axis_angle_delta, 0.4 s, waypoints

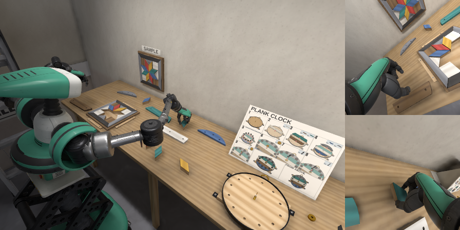R 705 -282 37, 0 0 -100, 83 -56 0, 21, tips 15 21 124, 14 70 125, 7 43 66, -10 40 58, -21 40 53. L 403 415 186, 1 0 -100, -100 0 -1, 28, tips 15 -17 124, 15 -77 126, 6 -43 74, -10 -40 66, -22 -39 59. Base. Camera -97 -832 764, 64 52 -57, 64 -77 2

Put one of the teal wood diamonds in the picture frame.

right position: -1.7 3.6 4.0; rotation: -0.04 0.01 1.00 5.4; gripper: 0.6; thumb: 0.0 1.3 -0.2; index: 0.2 -1.2 -0.3; middle: 0.0 0.0 -0.2; ring: -0.1 0.1 -0.1; little: 0.0 0.1 -0.2
left position: 0.0 0.0 0.0; gripper: 2.9; thumb: 0.0 -0.1 0.0; middle: 0.0 0.0 0.0; ring: 0.0 0.0 0.0; little: 0.0 0.0 0.0
base: 0.0 0.0 0.0
